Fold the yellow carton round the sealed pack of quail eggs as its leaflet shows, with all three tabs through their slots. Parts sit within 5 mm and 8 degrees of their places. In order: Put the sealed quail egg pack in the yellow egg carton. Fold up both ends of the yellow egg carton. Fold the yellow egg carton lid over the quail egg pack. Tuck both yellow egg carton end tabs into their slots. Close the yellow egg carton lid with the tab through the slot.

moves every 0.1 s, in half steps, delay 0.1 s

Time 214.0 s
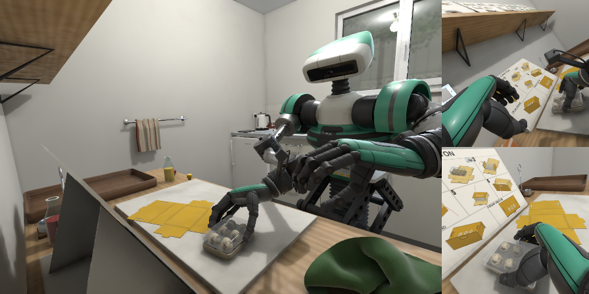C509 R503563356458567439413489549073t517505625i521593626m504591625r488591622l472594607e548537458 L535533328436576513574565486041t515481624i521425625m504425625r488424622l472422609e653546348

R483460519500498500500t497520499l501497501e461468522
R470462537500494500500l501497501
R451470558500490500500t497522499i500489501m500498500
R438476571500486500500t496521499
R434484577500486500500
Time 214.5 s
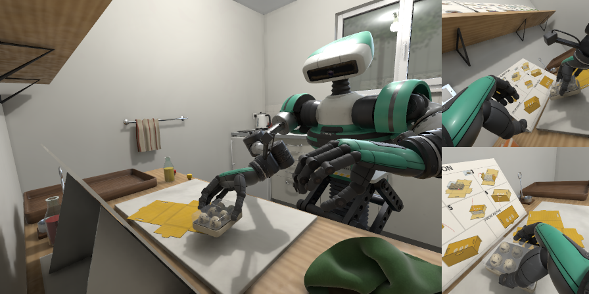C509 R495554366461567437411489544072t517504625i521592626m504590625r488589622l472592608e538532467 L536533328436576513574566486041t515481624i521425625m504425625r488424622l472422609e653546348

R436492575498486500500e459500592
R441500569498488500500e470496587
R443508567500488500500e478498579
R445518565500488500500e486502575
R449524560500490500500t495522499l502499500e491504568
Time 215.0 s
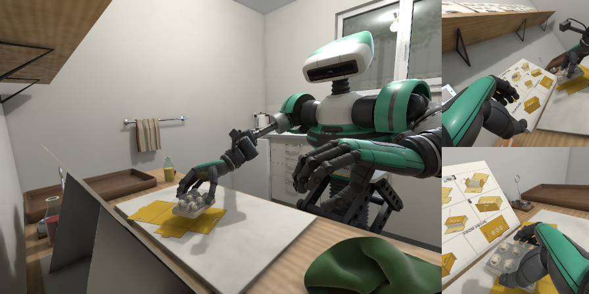C509 R479555384469567433406489533072t517503625i521591626m504590625r488589622l472592608e528532491 L536533328436576513574566486041t515481624i521425625m504425625r488424622l472422609e653546348

R470514537500494500500
R489504513
hold
hold
R498520504500496500500t494521499
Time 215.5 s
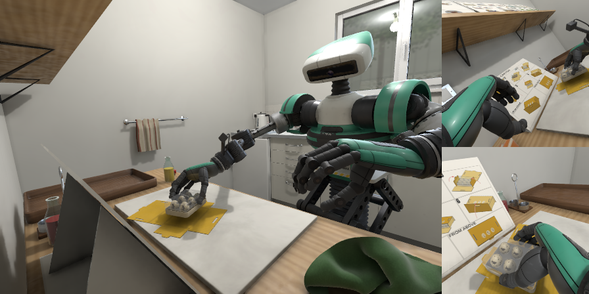C509 R473557391472567432405489529072t517503625i521591626m504590625r488589622l472592608e526533501 L536533328436576513574565486041t515481624i521425625m504425625r488424622l472422609e653546348

R494540508500490500500
R494538508
R498522502
R502510500
hold
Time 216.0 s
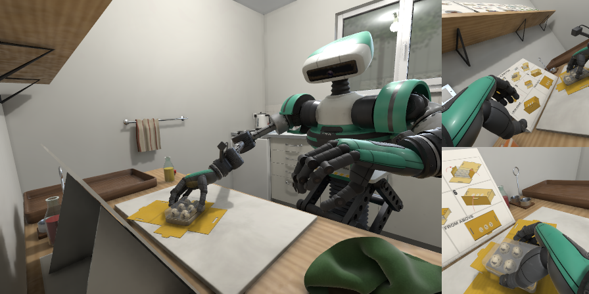C509 R472564392474567430404489525072t516503625i521591626m504590625r488589622l473592608e527535502 L536532329436576513574565486041t515481624i521425625m504425625r488424622l472422609e653546348

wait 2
Rt497511500i500495500m500499500l500499500
Rt500501500i499500500m499500500l499500500
Rt500499500i500501500m500501500r500501500l500501500
Rt499499500i500502500m500502500r500502500l500502499
R502504498t499499500i500502500m500503500r500503500l500503499
Rt499498500i500503500m500503500r500504500l500503499
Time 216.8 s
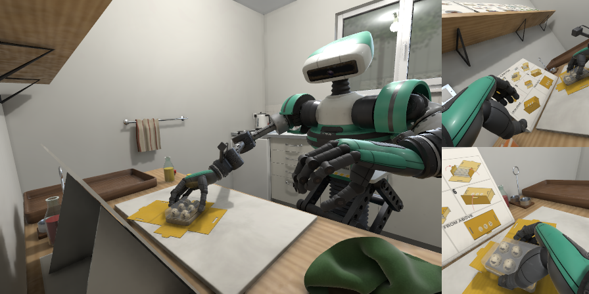C509 R472565392475567431404489525076t518501625i521593626m504590625r488589622l473593608e528536503 L536533328436576513574565486041t515481624i521425625m504425625r488424622l472422609e653546348

Rt499494500i500505500m500508500r500509500l499506497
Rt498495500
hold
Rl499503499
hold
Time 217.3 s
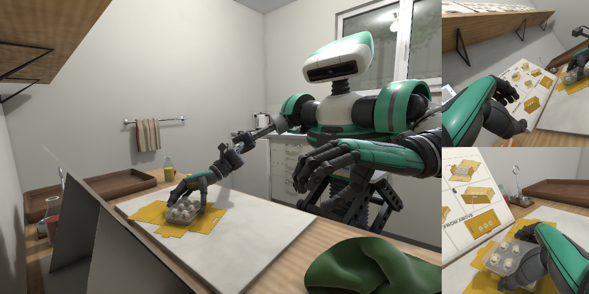C509 R472565392475567430404489525089t516495625i521599626m504599626r488599622l473597606e528536502 L536532328436576513574565486041t515481624i521425625m504425625r488424622l472422609e653546348

R500498500
R502490504
R504478508
R505464514e491482516
R509456518504500498500e489474517
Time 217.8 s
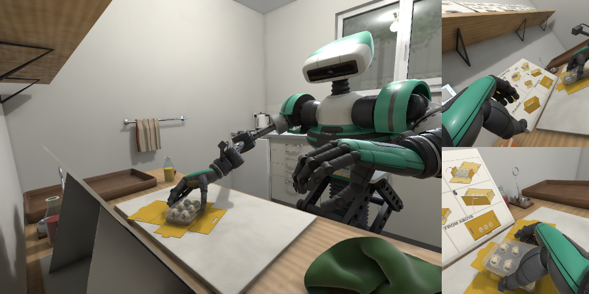C509 R473563392475567430404489525089t515495625i521599626m504599625r488599622l472600605e527535503 L535533328436576513574565486041t515481624i521425625m504425625r488424622l472422609e653546348

R511452523510504494500
R511452523516508493500
R509462518516506493500
hold
hold
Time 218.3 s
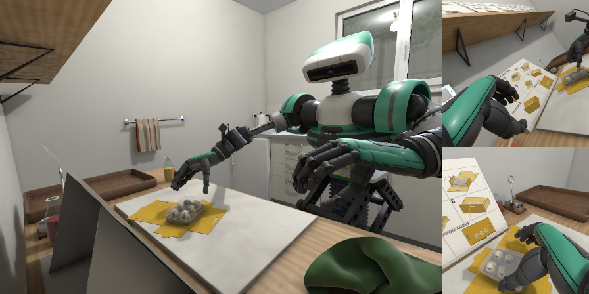C509 R475551398475574438404491528089t515495625i521599626m504599625r488599622l472600605e525528505 L536532328436576513574565486041t515481624i521425625m504425625r488424622l472422609e653546348

R500500500
hold
hold
R487496511504486508500t500501500i500499500m500498500r500498500l500499500 L461506526498500502500t500503500i500497500m500497500r500498500l500497500
R473494525507470514500t500507500i500493500m500492500r500492500l500495503 L419514550t500508500i500492500m500492500r500492500l500492500
R464496530509464516500t500511500i500490500m500488500r500488500l500494503 L403516561496500500500t500509500i500491500m500491500r500491500l501494500
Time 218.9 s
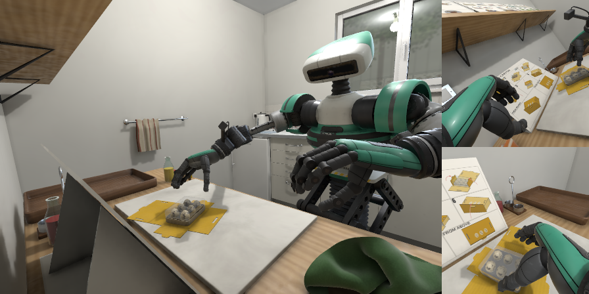C509 R474551399476575439404488524089t515495625i521598626m504599625r488599622l472599605e524528507 L533533330435575513574566486043t515482624i521425625m504424625r488424622l472422609e651547348

R466494530509462514500t500510500i500490500m500488500r500489500l500494503e499478552 L403518563496500500500m500494500
R471494527509460514500t500508500i500497500m500495500r500495500l501491502e500474550 L405520561496500502500l500497500
R473492523507458514500t500502500i500497500m500497500r500497500l500496501e502476544 L407522560496500502500
R475496521505456516500t500502500i500497500l500497501e502476536 L409526562494498502500
R477494519505454520500r500499500l500499500 L409528562494498504500
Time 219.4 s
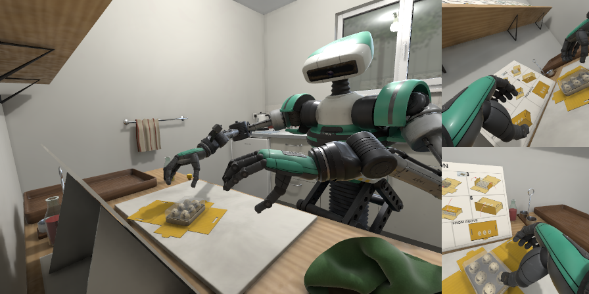C509 R467550406487578439404474487064t515508625i521587626m504586626r488586622l473588609e524523520 L507539346436576511574565483060t515491624i521416625m504416625r488415622l473413609e631549351

R485496517503452524500t500503500i500500499m500498500 L411530560494500504500
R491494512501452528500t500499500m500499500 L417532554494500502500
R496492506499462526500t500504500i500498500m500498500 L438526541494498502500
R500494502499474520500t500500499i500499500m500501499 L461518528
R504496500499480516500e498482500 L473514519496500502500
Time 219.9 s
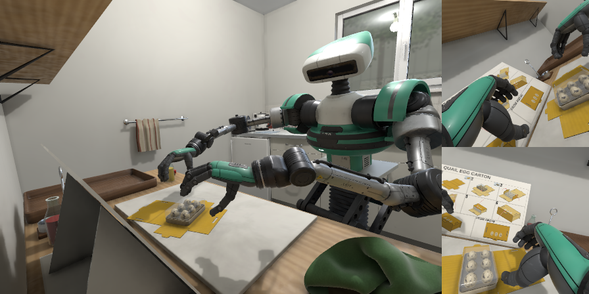C509 R463549409496578438425456450060t515509625i521585625m504584626r488585622l473587609e524514526 L485546361435575506573565480060t515491624i521416625m504415625r488415622l473413609e614550360

R504496500499482516500m500501500 L475514519
R504500500499480516500 L473514519496500502500
R508508498499476522500 L471518521
R512516497501470528500 L469524523496500500500
R514520497500466532500 L469526524494500500500
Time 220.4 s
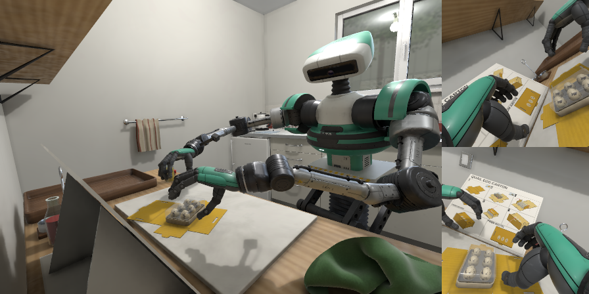C509 R464549409495577436445445438060t515509624i521584625m504584625r488585622l473587609e525520526 L477550366434575504572565478060t515491624i521416625m504415625r488415622l473413609e607549364

R518532495500458538500 L467530524494498502500
R522546497502452544500 L467538526492498504500
R516538497502464534500 L477532519
R506516498499484516500 L492514508
R502500500500496504500
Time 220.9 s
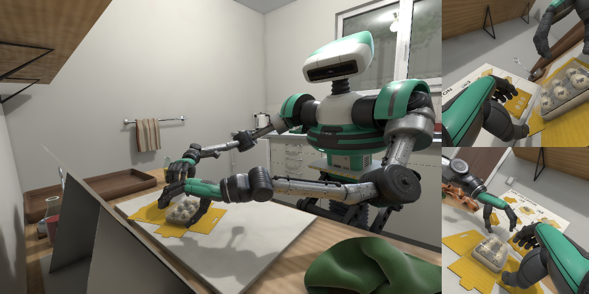C509 R468558408493576435489435425060t515509624i521584625m504584625r488585622l473587609e530537518 L469559372433574500572565474060t515491624i521416625m504415625r488415622l473413609e601549370

R502498500
hold
hold
R498514502 L502510500
R498526502 L502520502
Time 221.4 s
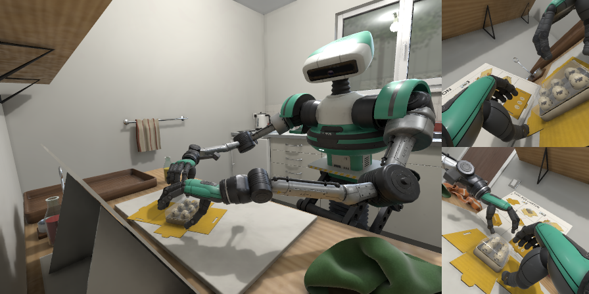C509 R469558408493576435492434425060t515509624i521584625m504584625r488585622l473587609e530538517 L469559372433574499572565474060t515491624i521416625m504415625r488415622l473413609e601549371

R498528502 L504520504
R498520504 L506512506500502498500
R500510506 L515504511
R504504508 L529502519502500500500
R507502514500498500500t499497501 L543502528504498500500
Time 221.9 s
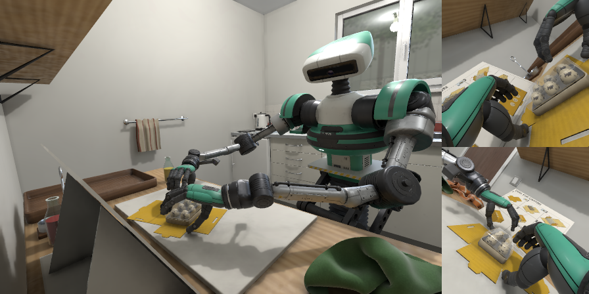C509 R468563409493575435492434425058t516511624i521584625m504584625r488585622l473587609e531540516 L470563373433574500572564474059t515490624i521416625m504415625r488415622l473413609e603551371

R509500518 L550502535
R511500519500498500500t500495501 L552500537502498498500
R513502521502496500500t500494500 L550500537504498498500t502503501
R513502521 L548500536
R511500519500498500500t501492500 L544502534504498498500t503503500
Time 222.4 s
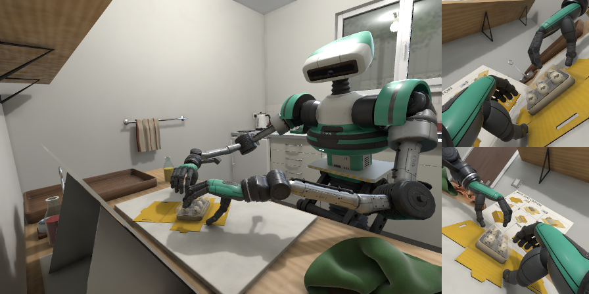C509 R470564413494576435494435425057t514513625i521584625m504584625r488585622l473587609e532541521 L483563382433575501572565477059t514489624i521416625m504415625r488415622l473413609e615561373

R511502517500498498500 L542502534504498498500t503504500
R511502517500496498500t502492499e501496518 L542502536504500498500
R511502517500496500500e501496518 L542502538504500498500t503505500
R511502517500496500500t502492499 L542502538504498498500
R513502517500494500500t502492500 L540502538504498500500
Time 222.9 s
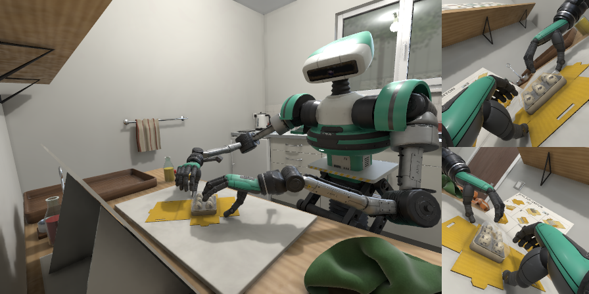C509 R473563418496576435495435424058t514511624i521584625m504584625r488585622l473587609e533540526 L495563391434575502573565480058t514489625i521416625m504415625r488415622l473413609e624569379

R515502515500492500500t502492500 L540502540504498500500t503506500
R514502505500490500500 L538502540504498498500
R512502495500490498500 L538504540504498498500e531514526
R509504486500492498500 L536504542506498498500e531510516
R507506480500492498500t504494501 L534504544506498498500t504506500e529510519
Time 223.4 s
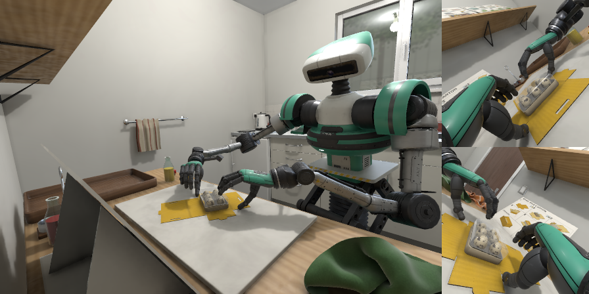C509 R476563420500576435501435424062t513508624i521584625m504584625r488585622l473587609e534540527 L506563401434575503574566484059t514490624i521416625m504415625r488415622l473413609e633574387

R505508476t505496501 L532504548506498498500e525508521
R503510474500496500500t505498501 L528504547506498498500e523508519
R503512472500496500500t505500500 L522504549508498498500e517506517
R501512474498496498500t504502500 L516506547508498498500e511506519
R501512480t504503500 L507506530e505502512
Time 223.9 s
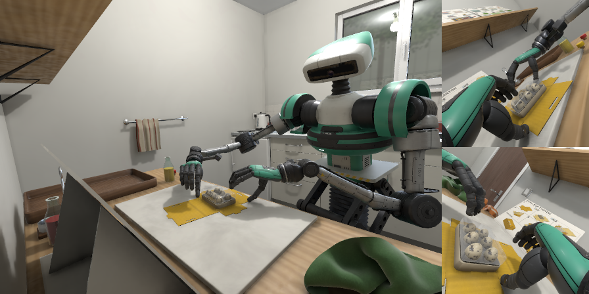C509 R477562416503577436504436424066t515504624i521584625m504584625r488585622l473587609e532539522 L515562414434575506574566490060t515491624i521416625m504415625r488415622l473413609e640576392

Rt503504501 L499506514502500498500e500500506
Le500500502
Rt501504501
R504506492t499500500i500497500m500497500r500497500l500496500 L498504502t503503500i500503500m500503500r500503500l500503500
R502492494i500495500m500495500r500495500l500494500 L498492502502500500500t501501500i500505500m500505500r500505500l500505500e492498490
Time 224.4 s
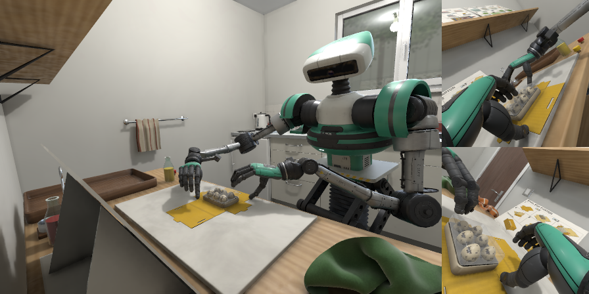C509 R477563414504576436505436424062t517508625i521584625m504584625r488585622l473587609e531540520 L516562417435576506575565491061t514491624i521416625m504415625r488415622l473413609e641576393

R502478496i500495500m500495500r500495500l500494500 L498480502i500505500m500505500r500505500e489496485
R502478504t499499500i500495500m500495500r500495500l500495500 L498480500i500505500m500505500r500505500l500504500
R505490514500500502500t499500500i500500501m500499500r500495500 L500488496500500500500i500505500m500505500r500505500l500505500
R511500529504500500500t500511500i500495500m500498500 L501496488500500498500t500489500i500505500m500502500
R514502541506500500500t500501500i500498500m500498500 L501500476498500494500t500497500i500502500m500502500l500501500
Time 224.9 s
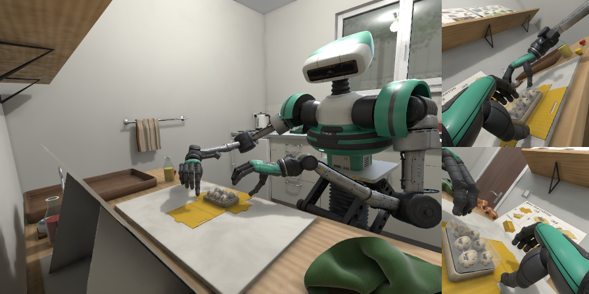C509 R478560415504576435505435424057t515506625i521578625m504578625r488578622l473579609e531539522 L516559417435576507575565492054t515492624i521423625m504423625r488422622l473420609e639576391

R519504555508500500500t500504500i500497500m500497500 L504504464498500492500t500495500l500501500
R523504565510500500500t500505500 L506506456498500490500m500501500
R526506575512500501500t500505500e521474571 L506506450499500488500t501483498i500508499m500503499
R526506577512498501500t500505500e523470567 L507506448499500488500t500498500i500499500m499500500
R518504549e514480541 L504506466500500492500t499500500i500498500m500499500
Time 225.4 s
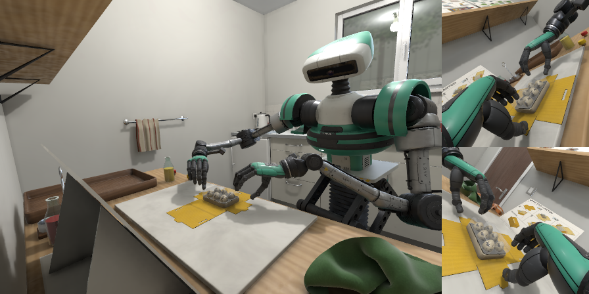C509 R483561431503581442505442419045t515515625i521575626m504575625r488576622l473578609e536535538 L517561407441581506580559491040t516482624i521427625m504425625r488424622l473423609e639573382

R505500516e505494512 L501502488
hold
hold
R492508490502498498500 L492508494500498498500
R485516481 L485516489
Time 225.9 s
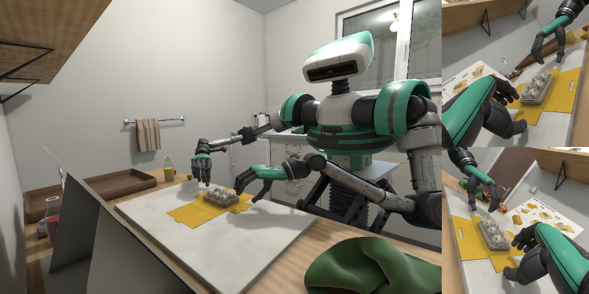C509 R485562437504583444506444417042t515518625i521575626m504575625r488576622l473578609e538533543 L517562403444583506582556491042t515482624i521425625m504425625r488424622l473423609e639572379

R487518485 L486518491498498500500
R496516494 L492514500
R506508494 L496506506
R510504492t500501500 L494504510
R508504490 L492504510t501500500
